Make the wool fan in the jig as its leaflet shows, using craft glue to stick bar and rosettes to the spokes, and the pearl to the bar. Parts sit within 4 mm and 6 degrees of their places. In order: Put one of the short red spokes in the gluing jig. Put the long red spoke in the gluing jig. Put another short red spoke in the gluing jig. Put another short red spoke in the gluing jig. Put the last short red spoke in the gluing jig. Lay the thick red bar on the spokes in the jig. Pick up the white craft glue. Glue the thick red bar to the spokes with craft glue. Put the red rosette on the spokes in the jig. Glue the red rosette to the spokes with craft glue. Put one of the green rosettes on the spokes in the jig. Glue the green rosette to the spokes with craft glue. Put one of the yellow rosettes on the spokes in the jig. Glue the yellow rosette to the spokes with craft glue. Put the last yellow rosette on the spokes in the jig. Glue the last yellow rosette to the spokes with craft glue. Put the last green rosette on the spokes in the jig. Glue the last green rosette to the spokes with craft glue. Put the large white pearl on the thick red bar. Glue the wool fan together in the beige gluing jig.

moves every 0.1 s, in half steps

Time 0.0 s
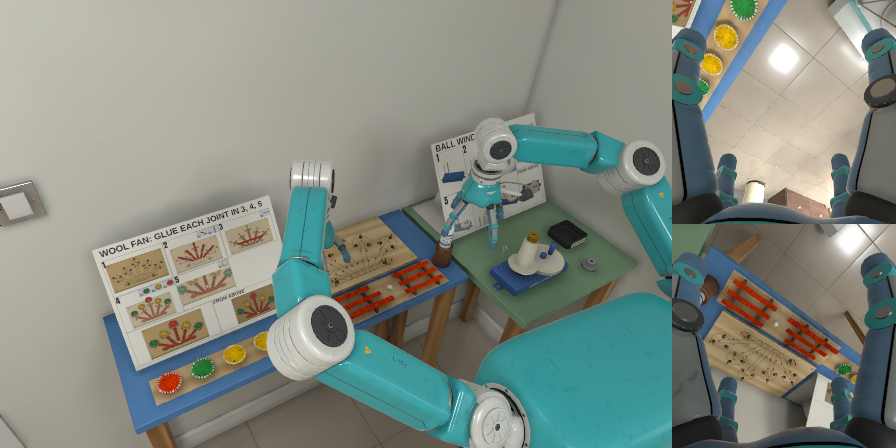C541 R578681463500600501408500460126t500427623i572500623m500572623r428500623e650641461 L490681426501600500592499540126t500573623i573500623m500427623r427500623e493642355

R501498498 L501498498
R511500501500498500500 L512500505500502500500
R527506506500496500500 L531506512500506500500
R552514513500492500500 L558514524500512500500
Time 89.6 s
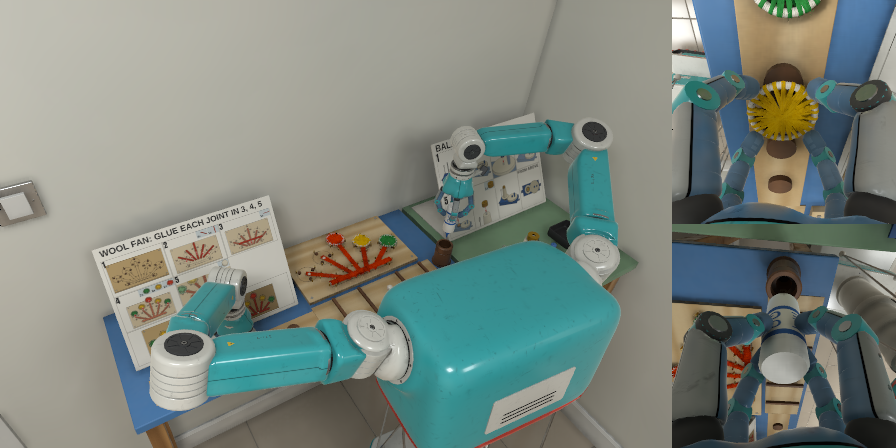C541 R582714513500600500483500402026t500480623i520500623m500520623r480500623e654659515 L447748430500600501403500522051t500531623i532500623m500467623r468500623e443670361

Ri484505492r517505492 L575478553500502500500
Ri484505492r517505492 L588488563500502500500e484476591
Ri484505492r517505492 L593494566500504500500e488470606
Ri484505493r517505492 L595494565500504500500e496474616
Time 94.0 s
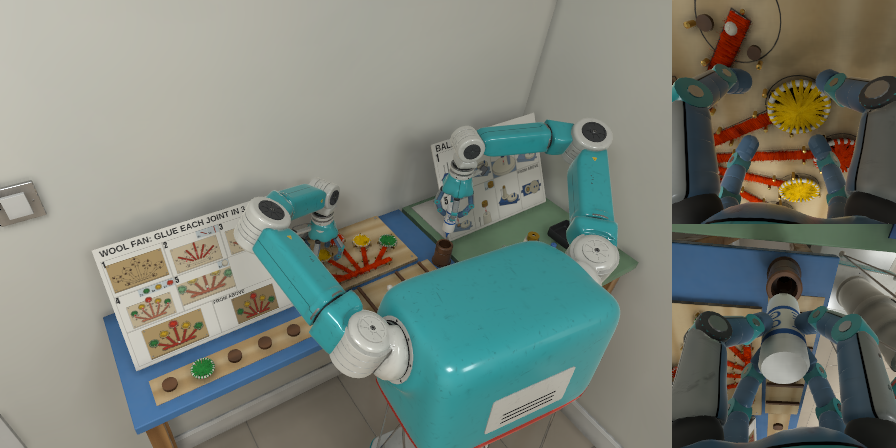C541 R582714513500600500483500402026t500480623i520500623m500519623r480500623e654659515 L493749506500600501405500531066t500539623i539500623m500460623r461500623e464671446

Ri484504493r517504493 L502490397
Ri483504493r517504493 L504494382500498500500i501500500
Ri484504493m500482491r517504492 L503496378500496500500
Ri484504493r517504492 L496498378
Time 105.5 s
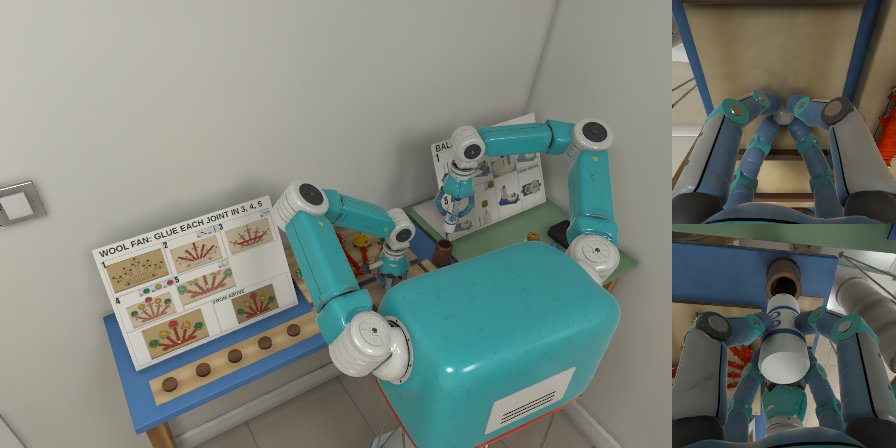C541 R582714513500600500483500401026t500480623i520500623m500520623r480500623e654659515 L540755484500600500403500525013t500512624i513500625m500486624r487500625e483667457

Ri483504492r517504492
Ri483504492r516504492
Ri483504492r516504492 L499490498t500498499r504500498
Ri483504492r516504492 L499480498
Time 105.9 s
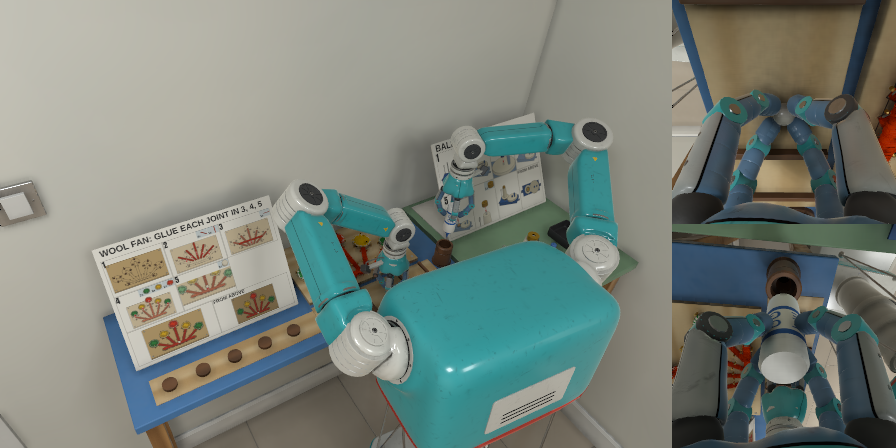C541 R582714513500600500483500401026t500480623i520500623m500520623r480500623e654659515 L540755484500600500403500525013t500513623i513500624m500486623r487500623e483667457

Ri483504492r517504492 L489462505
Ri483504492r517504492 L476448516
Ri483504492r517504492 L447452533
Ri483504492r516504492 L423470550
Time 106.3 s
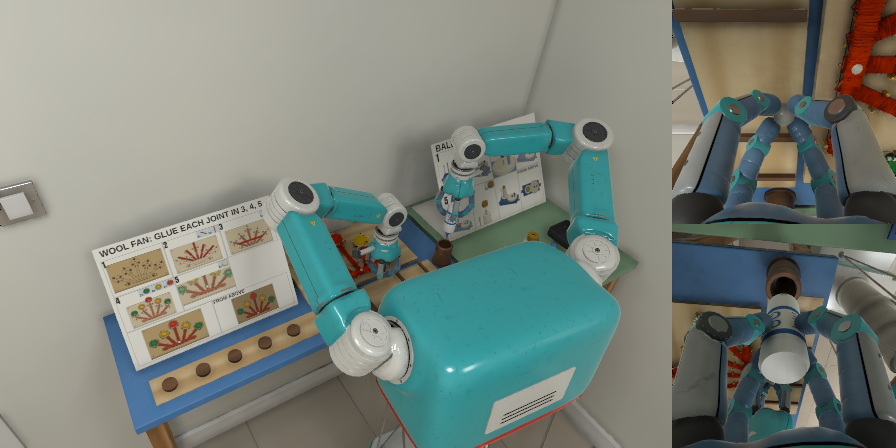C541 R582714513500600500483500401026t500480623i520500623m500520623r480500623e654659515 L532746490500600500403500525013t500513623i513500624m500486623r487500623e479663453

Ri483504492r516504492 L423490550
Ri483504492r516504492 L440506537
Ri483504492r517504492 L467506521
Ri483504492r516504492
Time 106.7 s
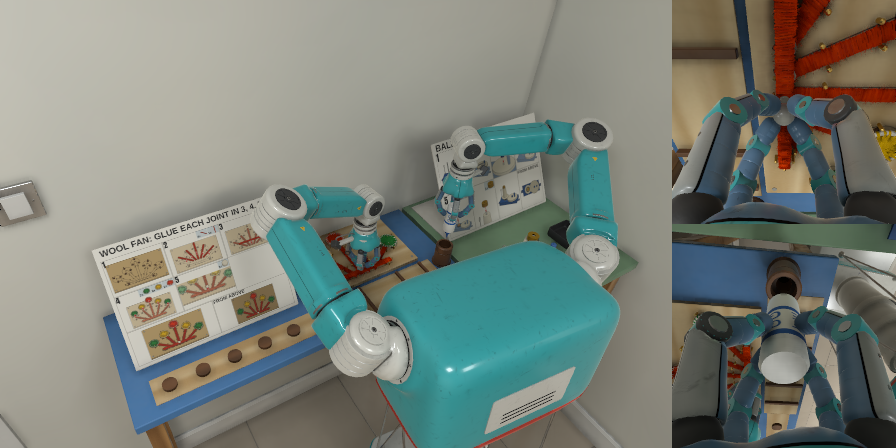C541 R582714513500600500483500401026t500480623i520500623m500520623r480500623e654659515 L521746497501600500403501525013t500513623i513500624m500486623r487500623e473666450

Ri483504492r516504492 L500498500502500501500
Rt500510495i483504492r516504492
Ri483504492r516504492
Ri483504492r516504492
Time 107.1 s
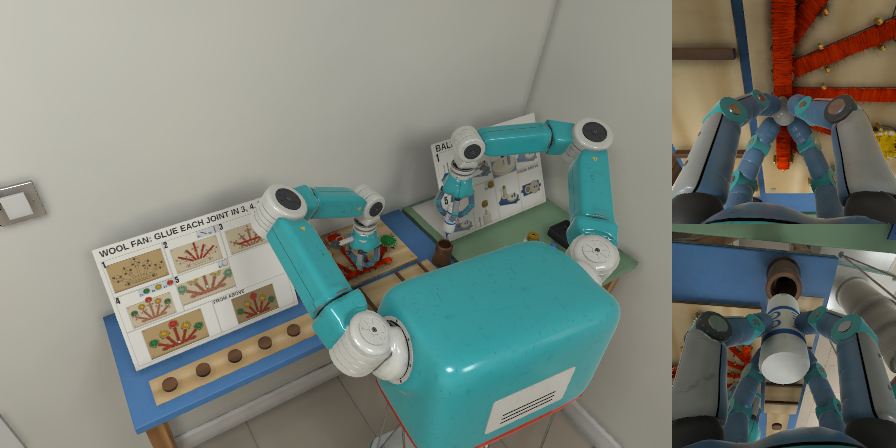C541 R582714513500600500483500401026t500480623i520500623m500520623r480500623e654659515 L521747497500600501403500525013t500513623i513500624m500486623r487500623e473666450

R499508498i483504492r516504492 L501500498
R499522498500502500500i483504492r516504493 L501506498
R501540498i483504492r516504493 L502512499
R501552498i483504492r516504493 L502512499
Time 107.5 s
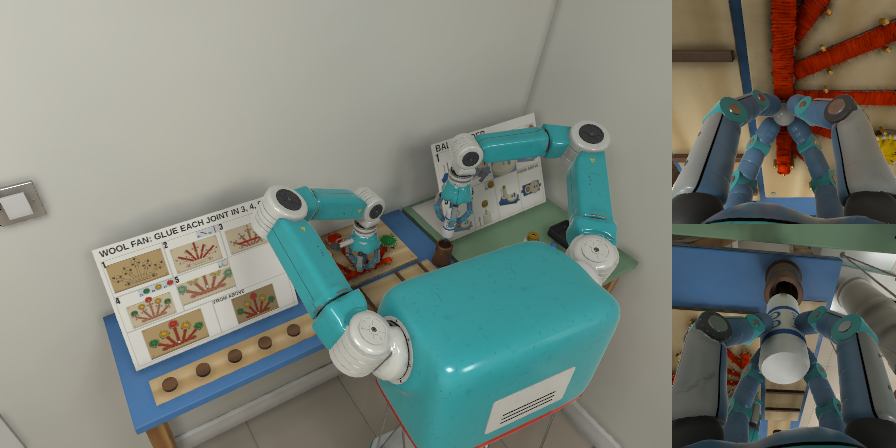C541 R582721513500600500482500402026t500480622i520500623m500520623r480500623e654661516 L521749497500600501403500525013t500513623i513500624m500486623r487500623e473667451

R499556498i483504492r517504492 L501510498499500498500
R499552498i483504492r517504492 L499506498
R499540498i483504492r517504492e495514506 L499502498
R501526498i483504492r516504493
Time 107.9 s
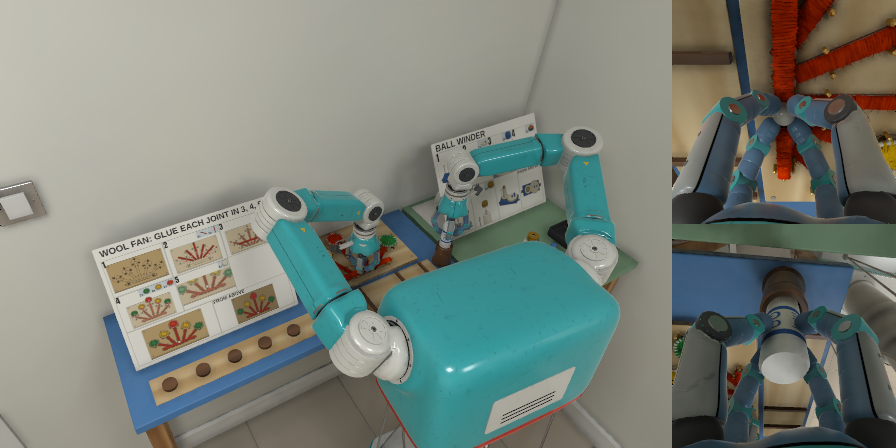C541 R582732513500600500482500402026t500480622i520500623m500520623r480500623e653666518 L521750497501600501403501525013t500513623i513500623m500486623r487500623e473668451

R501512498i483504492r516504493
Ri483504492r517504493
Ri483504492r517504492
Ri483504492r517504492
Rt500509496i485503493m500484492r515503493 Li497500499
Rt500504498i493502497m500492497r507502497 Lt500499499i498500499m500501499r502500499
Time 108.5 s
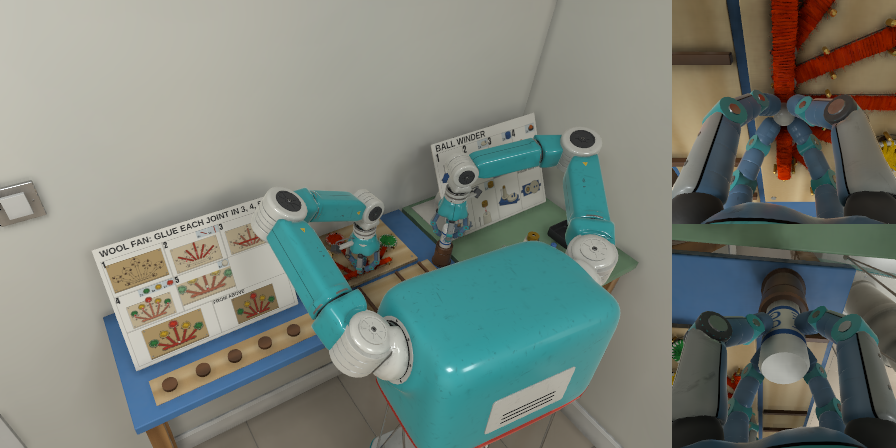C541 R582733512500600500482500402026t500480622i520500623m500520623r480500623e653667518 L521750497501600501403501525013t500513623i513500623m500486623r487500623e473668451

Rt500499500i501500500m500501500r499500500 Lt500501500i501500500m500499500r499500500
Rt500498500i502500500m500502500r498500500 L499496498t500502500i502500500m500498500r498500500
Rt500497500i503500500m500503500r497500500 Lt500503500i503500500m500497500r497500500
Rt500496500i503500500m500503500r497500500 L502486499t500504500i504500500m500496500r496500500
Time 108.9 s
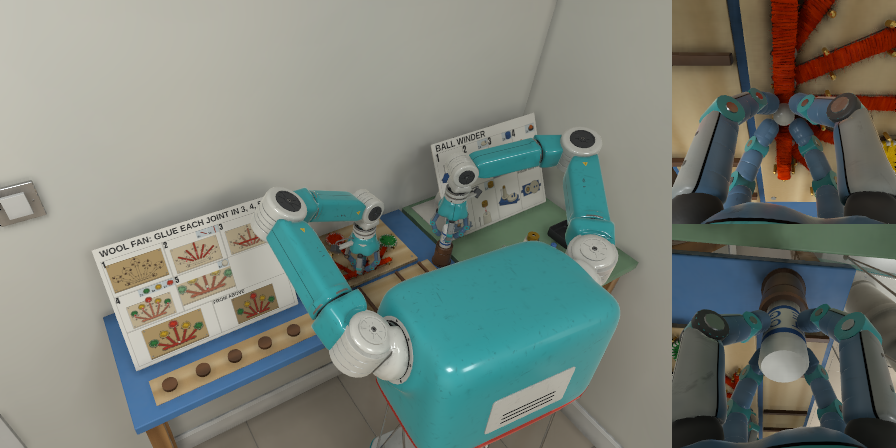C541 R582733512500600500482500402032t500477623i523500623m500523623r477500623e653667518 L521750497501600500403501525018t500515623i515500624m500484623r484500623e473668451

R502494499t500491500i510500500m500510500r490500500 L502472499t500509500i510500500m500491500r491500500
R502480499t500483501i517500500m500517500r483500500 L498456494t500516500i517500500m500484500r484500500
R499464498t500477501i524500500m500524500r477500500 L496448487i514500500m500487500
R499448498t500474500i527500499m500527499r474500499 L487446464
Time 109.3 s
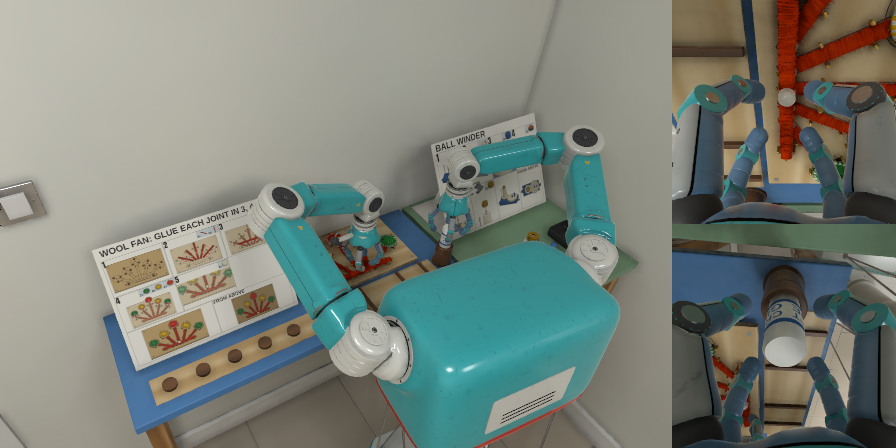C541 R582729513500600500482500402063t500461624i537500624m500537624r463500624e653665517 L521742496501600501403501525043t500529623i528500624m500472623r472500624e471664449

R501436498t500482499i520500499m500520499r480500499 L476452434
R501432498 L466456416
R501436496t500497500 L464462410e456462430
R501450498i502500500r498500500 L468466414499500502500
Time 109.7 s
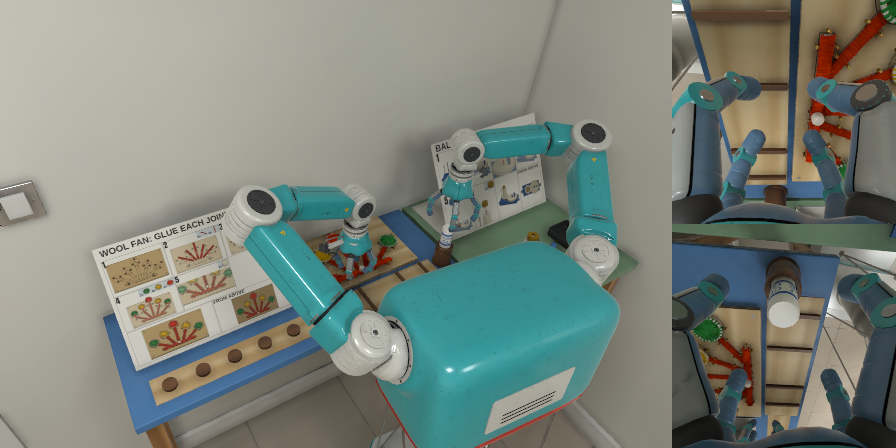C541 R582715512500600500482500402100t500443623i556500623m500556623r444500623e654660515 L513733478501600501403500525050t500532623i531500624m500469623r468500624e462655436

R502466499e500482492 L469470419
R500480500 L474474435
L482482453
L492488473
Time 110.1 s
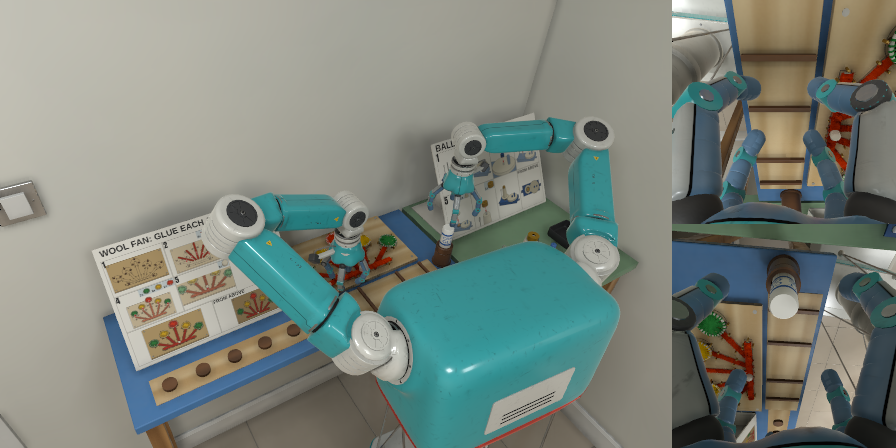C541 R582711513500600500482500402100t500443623i557500623m500557623r443500623e654658514 L509728465500600501403500525050t500532623i531500624m500469623r468500624e455652423

hold
R501498498
L499498498
hold
hold
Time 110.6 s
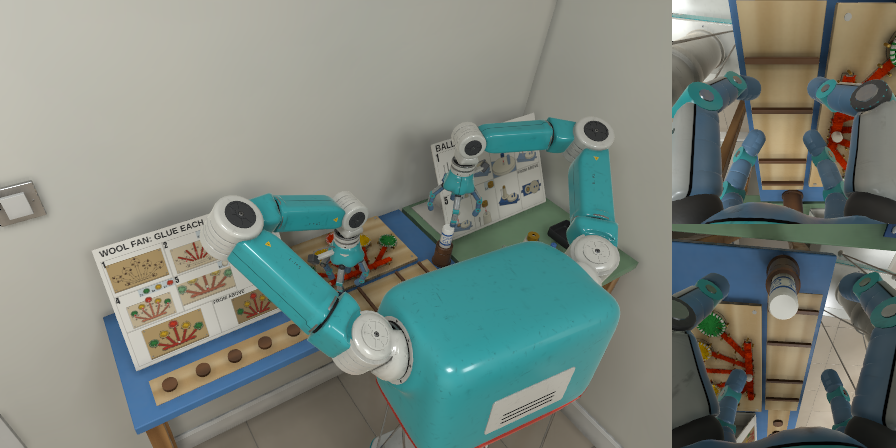C541 R582712513500600500482500402100t500443623i557500623m500557623r443500623e654658514 L508728465500600500403500525050t500532623i531500624m500469623r468500624e455651422

hold
hold
hold
hold
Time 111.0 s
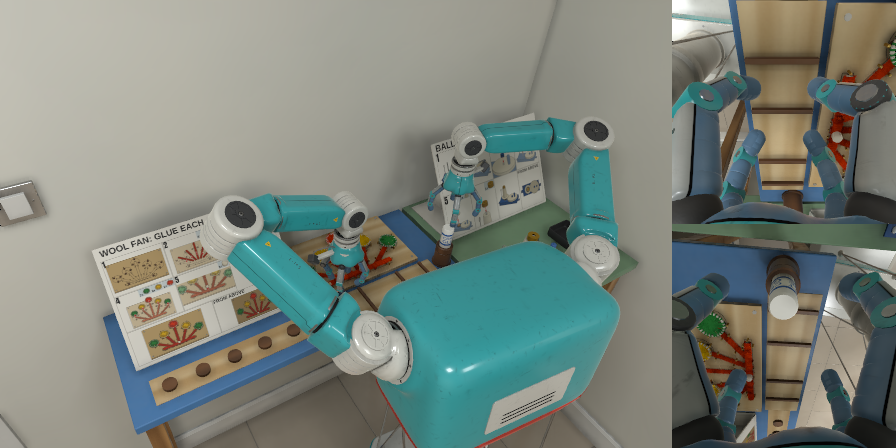C541 R582712513500600500482500402100t500443623i557500623m500557623r443500623e654658514 L508728465500600500403500525050t500532623i531500624m500469623r468500624e455651422

hold
hold
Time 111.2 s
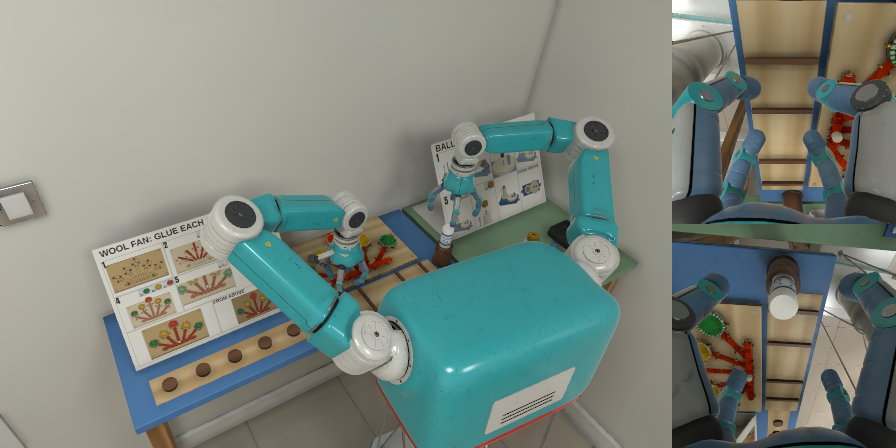C541 R582712513500600500482500402100t500443623i557500623m500557623r443500623e654658514 L508728465500600500403500525050t500532623i531500624m500469623r468500624e455651422

hold
hold
hold
hold
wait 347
done
